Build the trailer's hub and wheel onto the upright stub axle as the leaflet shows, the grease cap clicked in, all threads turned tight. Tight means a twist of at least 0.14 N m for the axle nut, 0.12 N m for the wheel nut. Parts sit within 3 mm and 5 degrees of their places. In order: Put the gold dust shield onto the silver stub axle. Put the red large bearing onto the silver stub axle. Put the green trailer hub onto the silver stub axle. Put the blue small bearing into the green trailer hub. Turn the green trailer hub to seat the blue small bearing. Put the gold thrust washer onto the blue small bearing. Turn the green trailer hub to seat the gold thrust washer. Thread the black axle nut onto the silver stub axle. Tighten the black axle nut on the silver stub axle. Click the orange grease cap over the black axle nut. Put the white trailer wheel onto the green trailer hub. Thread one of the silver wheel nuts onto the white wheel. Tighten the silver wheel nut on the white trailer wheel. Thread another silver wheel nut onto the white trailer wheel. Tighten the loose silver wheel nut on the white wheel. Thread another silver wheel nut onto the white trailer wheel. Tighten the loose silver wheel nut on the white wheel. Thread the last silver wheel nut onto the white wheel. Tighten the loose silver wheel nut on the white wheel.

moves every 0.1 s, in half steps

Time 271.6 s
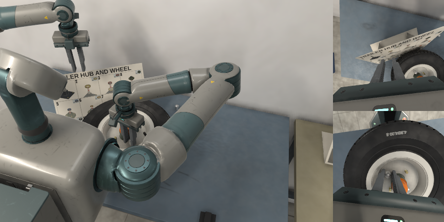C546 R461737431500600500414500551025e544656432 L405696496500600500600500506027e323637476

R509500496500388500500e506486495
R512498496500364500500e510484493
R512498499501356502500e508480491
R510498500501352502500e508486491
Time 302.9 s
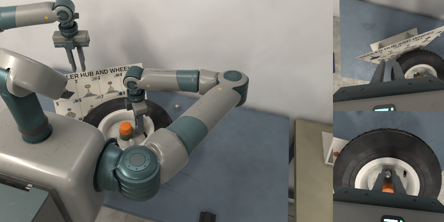C546 R469737451500600500545500410025e550660427 L405696496500600500600500506027e323637476

R493498508501352502500
R492498506500352500500
R491500502500352500500e493494508
R493498500500376500500e490490507
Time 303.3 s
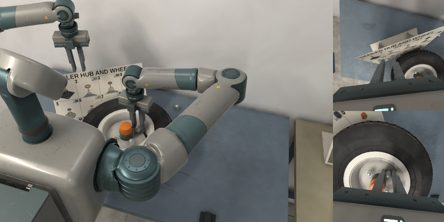C546 R468737452500600500593500463025e549659429 L405696496500600500600500506027e323637476

R494498499500420500500
R497498500500462500475
R499498498
R500498497
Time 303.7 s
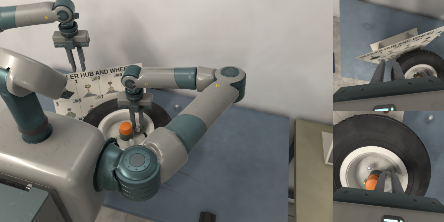C546 R467737452500600500600500497018e548658429 L405696496500600500600500506027e323637476

hold
R502498496500526500500
R505498496500570500500
R508498494500612500500
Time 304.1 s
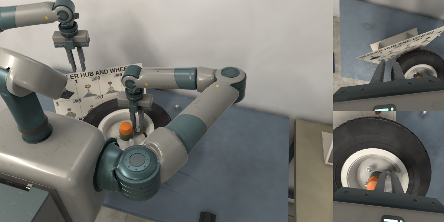C546 R468737452500600500599500485018e548658429 L405696496500600500600500506027e323637476

R510498493500636500500
R508498491500644500500e511508492
R507498490500648500500e510504493
R506498488500648500500
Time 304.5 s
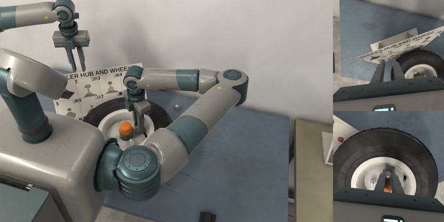C546 R469737451500600500551500414018e550660428 L405696496500600500600500506027e323637476

R503498488500650500500
R500498487500648500500
R499498486500648500500
R499498488500624500500
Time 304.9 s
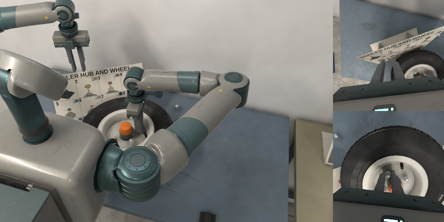C546 R469737449500600500480500402018e551662427 L405696496500600500600500506027e323637476

R498498491500580500500
R498498494499538498510
R499498496500512500507
hold
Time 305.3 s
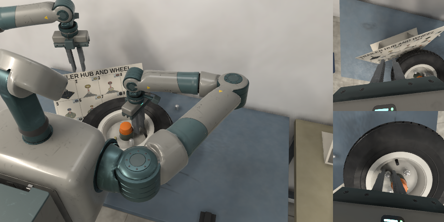C546 R469737449500600500447500415025e550663427 L405696496500600500600500506027e323637476

R500498497500500500500
R500500500500474500500e498494501
R502500503500430500500
R502498506500388500500
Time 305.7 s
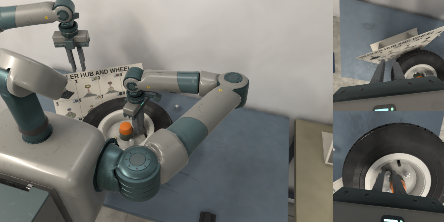C546 R469737449500600500466500406025e550662427 L405696496500600500600500506027e323637476

R503498508500364500500
R500498507500354500500e494488505
R499498508500352500500
R496498508500352500500
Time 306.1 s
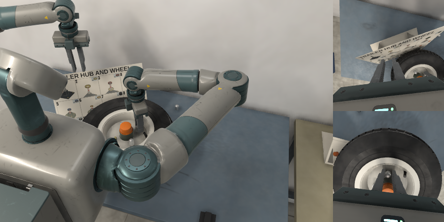C546 R469737451500600500545500411025e550660428 L405696496500600500600500506027e323637476

R493498508500352500500
R491498504500352500500e492490509
R491498502500352500500e493490508
R493498500501376502500e495488504
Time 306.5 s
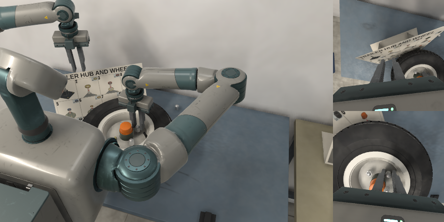C546 R468737452500600500596500473025e549659429 L405696496500600500600500506027e323637476

R494500499500420500500
hold
R499498498
hold
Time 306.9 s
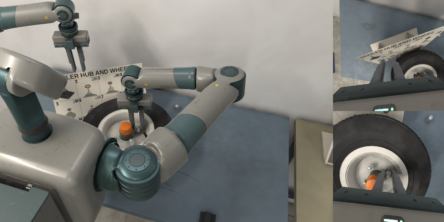C546 R467737452500600500600500497025e548658429 L405696496500600500600500506027e323637476

hold
R500498497501500502475
hold
hold
R500498497500500500500
